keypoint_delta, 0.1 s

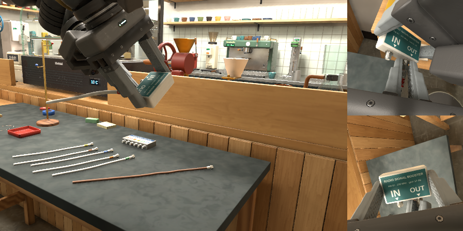R -35 58 450, 52 81 27, -46 53 -71, 69. L -75 66 465, 67 63 -39, -53 4 -84, 11. Camera 352, 1 23 97, 100 -4 0

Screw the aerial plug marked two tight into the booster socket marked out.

R501500500495505492505494506 L498500498508501515497500497
